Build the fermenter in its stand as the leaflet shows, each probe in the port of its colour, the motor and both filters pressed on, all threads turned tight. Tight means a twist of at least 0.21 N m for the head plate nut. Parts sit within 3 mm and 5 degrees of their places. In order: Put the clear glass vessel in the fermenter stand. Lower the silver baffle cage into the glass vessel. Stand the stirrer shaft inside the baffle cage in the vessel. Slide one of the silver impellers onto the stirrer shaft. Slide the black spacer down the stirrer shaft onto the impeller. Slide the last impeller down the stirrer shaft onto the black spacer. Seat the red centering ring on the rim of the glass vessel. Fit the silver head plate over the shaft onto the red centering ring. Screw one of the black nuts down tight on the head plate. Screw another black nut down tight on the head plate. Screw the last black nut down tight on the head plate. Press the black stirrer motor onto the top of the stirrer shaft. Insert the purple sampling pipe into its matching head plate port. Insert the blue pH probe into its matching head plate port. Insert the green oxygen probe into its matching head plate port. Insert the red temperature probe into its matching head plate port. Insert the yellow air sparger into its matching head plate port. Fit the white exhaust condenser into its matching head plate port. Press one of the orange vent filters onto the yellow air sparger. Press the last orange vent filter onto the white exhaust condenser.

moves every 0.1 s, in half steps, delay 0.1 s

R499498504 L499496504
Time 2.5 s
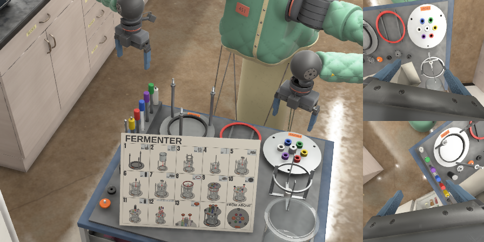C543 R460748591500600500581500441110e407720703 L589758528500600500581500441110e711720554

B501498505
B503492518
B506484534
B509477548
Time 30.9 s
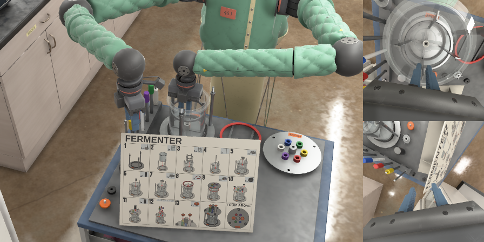C543 R464747512500600500541500409041e411717625 L505786567500600500596500470013e628708553

R493506537500498500493 L502458501
R483516562500496500500 L503432503
R476526576500494500497 L506414500500500500503
R477536578 L524414490e523470509
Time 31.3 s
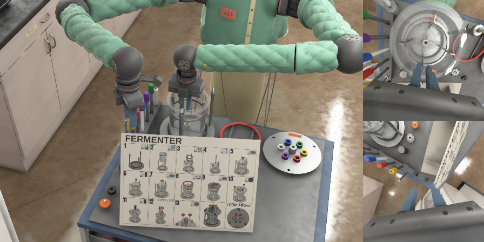C543 R461750521500600500543500410031e402721634 L505776567500600500596500470013e630702554

R481542571500496500500 L549424473500500500506e546472511
R487536553500496500500 L571450457
R490528540502496499497 L587472446500500500504
R496518526 L589484446
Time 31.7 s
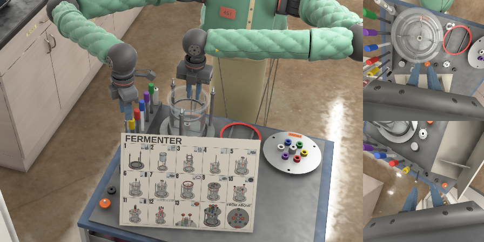C543 R457758535500600499546499411031e395725643 L514763561500600500596500470019e641697556

R498510517 L588486448500500500504e573512512
R497502513 L588484448e570510515
R498498509 L588482448499500498504e568512515
L588482450e564516516
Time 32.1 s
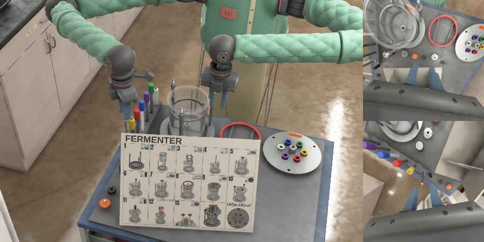C543 R456762538500600500546500411028e393727647 L533760549500600500595500470027e659699560

L588484448500500500503e560516517
L589484446e561516519
L589482446500498500503e554516519
R503498503 L581484452e546516517
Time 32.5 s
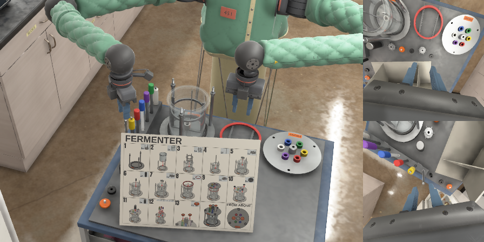C543 R455762539500600500546500411028e392727647 L552756536500600500595500470034e676701565

L573486456e537512515
L557488467
L543490476498500499503
L529494484
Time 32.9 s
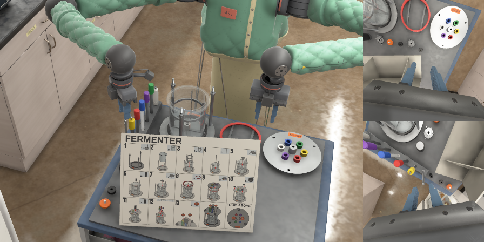C543 R456762539500600500546500411028e392727647 L567754526500600500596500471037e687702570

L518494491500500500500
L509496496
R501496502 L504496499
L502496501
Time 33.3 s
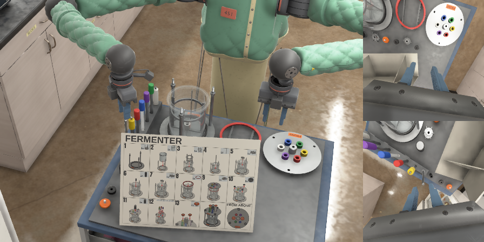C543 R456762539500600500546500411028e392727647 L572753523500600500596500471040e690703571

hold
hold
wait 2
L499498502
L497498503
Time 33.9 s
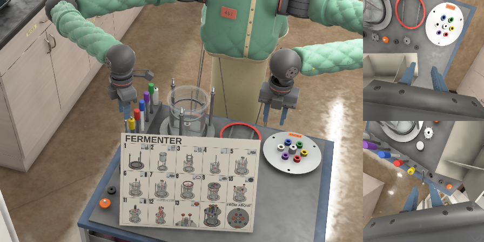C543 R455762539500600500546500411028e392727647 L572753523500600500596500471040e690703571

hold
hold
hold
R501514504
R501532504
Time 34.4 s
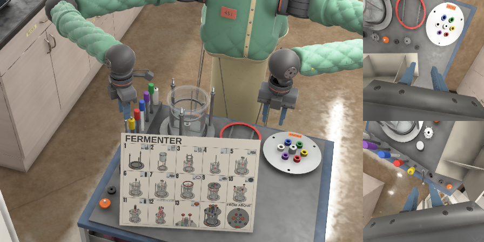C543 R455762539500600500546500411028e392727647 L572753523500600500596500471040e690703571

R501542504
R501546502
R501540502
R501526502
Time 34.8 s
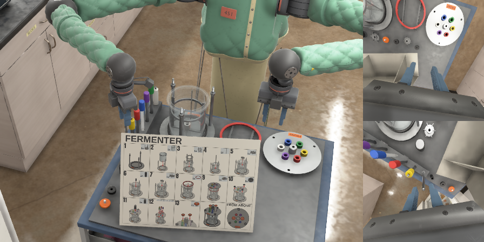C543 R455772539500600500546500411028e392732648 L572753523500600500596500471040e690703571

R501514504
hold
hold
R502494501500500500472
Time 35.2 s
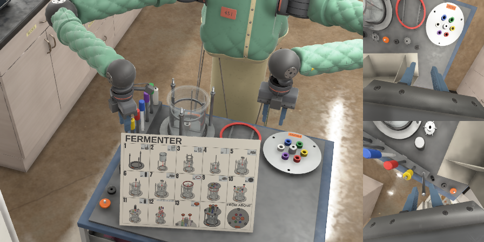C543 R455775539500600500546500411028e391733648 L572753523500600500596500471040e690703571

hold
hold
hold
hold
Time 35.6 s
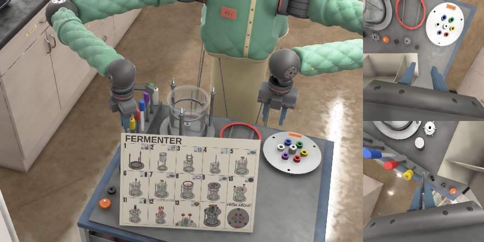C543 R455775539500600500546500411007e392733648 L572753523500600500596500471040e690703571

hold
R501478504e509490487 Le487506491
R501456504
R503426503
R505406503
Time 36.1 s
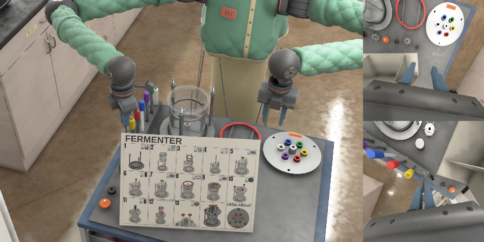C543 R455771539500600500546500411007e392730648 L571753523500600500596500471040e690703571

R511394510
R519396518
R529392524e516456483
R534398528e517440487
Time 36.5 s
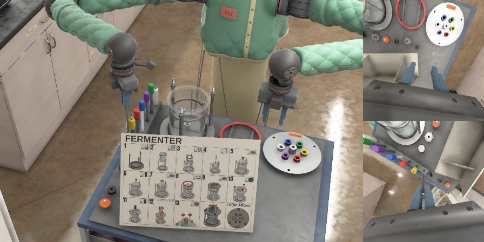C543 R458750541500600500546500411007e393722647 L572753523500600500596500471040e690703571

R544408534e517432494
R555418544e520424497
R568440555e517434502
R576464563e514462496
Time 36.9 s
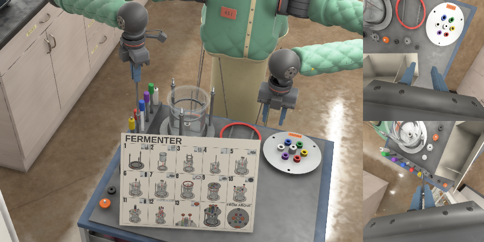C543 R469728549500600500546500411007e396702649 L572753523500600500596500471040e690704571

R581476566e513484486
R584478567e516486481
R585480567e518484481
R585480567e521482478
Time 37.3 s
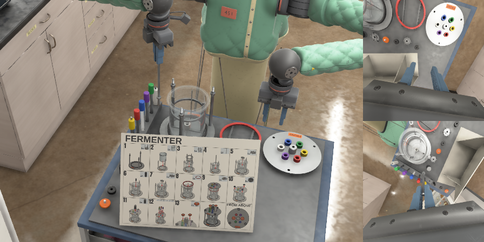C543 R485724561500600500546500411007e398698648 L572753523500600500596500471040e689703571

R584482569e523484476
R582492568e524486473
R561532550e514508476
R537572532e503532479
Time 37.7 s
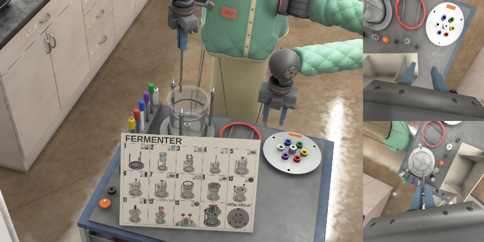C543 R503721575500600500546500411007e402693645 L572753523500600500596500471040e689703571

R516598514e495552481
R503604505e492556484
R497598503e491554488
R499588504e491550490
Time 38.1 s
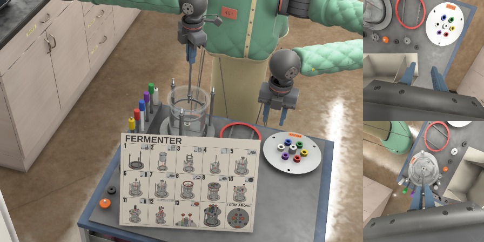C543 R509740579500600500546500411007e401701642 L572754523500600500596500471040e689704571

R501572504e495544489
R501552504e497534490
R501536502
R501520502
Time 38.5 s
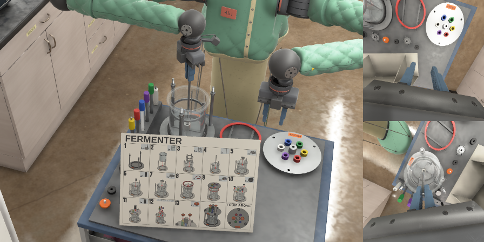C543 R508758579500600500546500411007e399709641 L572753523500600500596500471040e690703571

R501510502
R499502502
R499498502
hold
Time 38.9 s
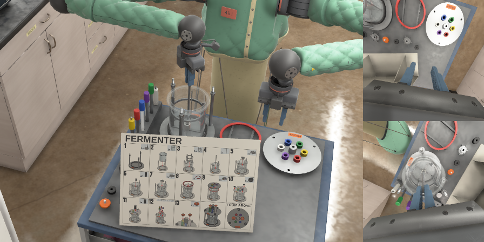C543 R508761579500600500546500411007e399710641 L572753523500600500596500471040e689703571

hold
hold
hold
R499498504
hold
hold
R499496502
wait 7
R501500502
R500506500
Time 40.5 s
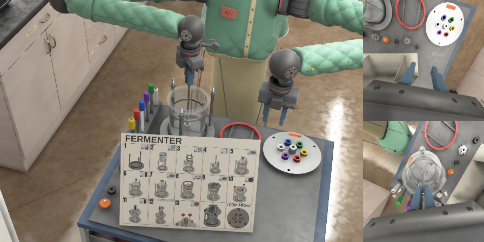C543 R508761579500600500546500411007e399710641 L572753523500600500596500471040e689703571

R498508501
R499508502
R501508504
R501506504
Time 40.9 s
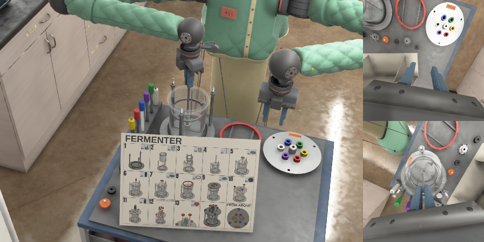C543 R508763579500600500546500411007e399712641 L572753523500600500596500471040e689703571

R501504502500498500500
R499500502
hold
hold
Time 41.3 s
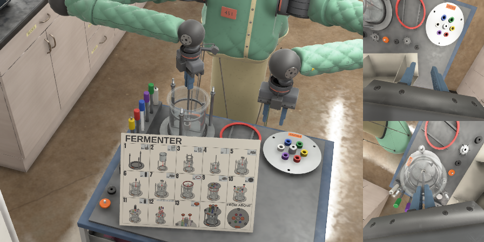C543 R508765579500600500547500412007e398713641 L572753523500600500596500471040e689703571

R501502504
R501508504
R501512502
R499512502
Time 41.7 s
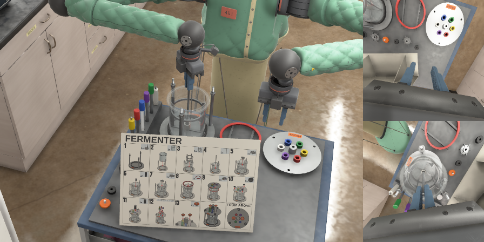C543 R508767579500600500547500412007e398714641 L572753523500600500596500471040e689703571

R499510502
R501508502
R501504504
hold
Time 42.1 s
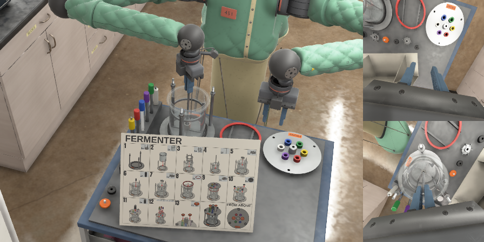C543 R508769579500600500547500412007e398715640 L572753523500600500596500471040e689703571

hold
hold
R499498502500500500513
hold
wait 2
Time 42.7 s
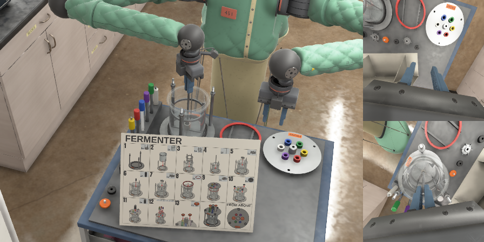C543 R508769579500600500547500412013e398715641 L572753523500600500596500471040e689703571

R501498502
hold
R501486502 L495504505500504500500
R499468502e502486499 L489520507502508499500
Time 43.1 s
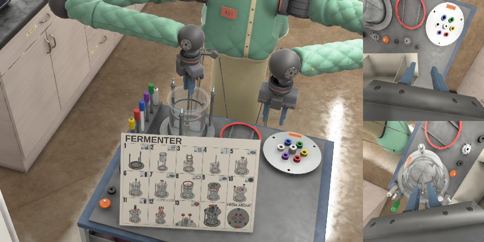C543 R508769579500600500547500412020e398715641 L572754523500600500596500470040e689704570

R499442502e504474501 L478540510506512498505
R496416499e503468503 L467562515507518496500
R477416481500502500503e502474506 L461580516509524496510
R445446456500506500500e493494512 L457584517509526496500
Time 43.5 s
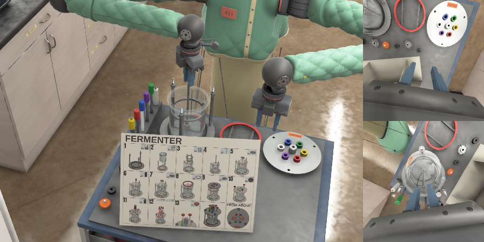C543 R507755578500600500547500412020e399707643 L566765525502600504591500459050e683709566

R424472439500508500505e488508516 L456590520509526496504
R415492433500508500500e487516514 L454588520509526496500
R416500433500506500503e491518506 L457584517509524494504
R416502431498506501500e494520502 L457586517509526494500
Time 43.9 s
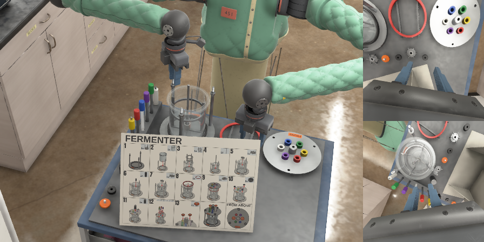C543 R493750566500600500543500410025e396708646 L558782528507599510583500444054e675715561

R418502432498506501500e498514499 L461580516509524494503
R418502432498508501500 L467572517507522494500
R420502432499508502505 L472560513505518495500e443536480
R420502430499506502500 L480548511503514497500e450528484
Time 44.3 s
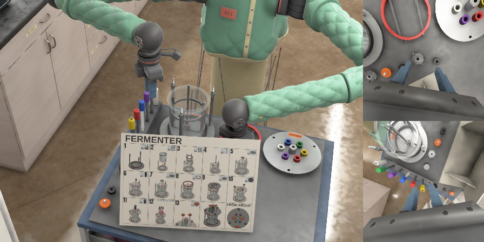C543 R474751551501600500538500408028e394710649 L549801532514598515571500430061e662723556

R419502428498506501503 L486532508501512498503
R420502430500508500500 L493520506501508498500
R423500433501508502500 L497510503
R428500436499506502500 L501504502
